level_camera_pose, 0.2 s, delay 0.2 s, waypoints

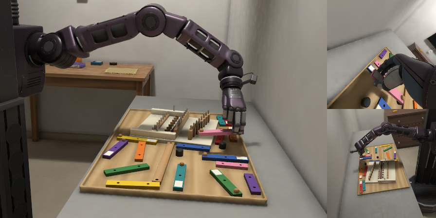R 220 317 937, 0 100 0, 4 0 -100, 19, tips 13 23 105, 20 54 105, 5 54 106, -8 34 52, -17 33 47. Base. Camera 401, 1 27 96, 100 -4 0
R555579484500600500504500400019t500500500i500500500m500500500r500500500l500500500 B500500500

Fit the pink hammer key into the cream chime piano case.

R555570484500600500504500400005t501511497i499494498m500494498r500500498l500500498 B500500499
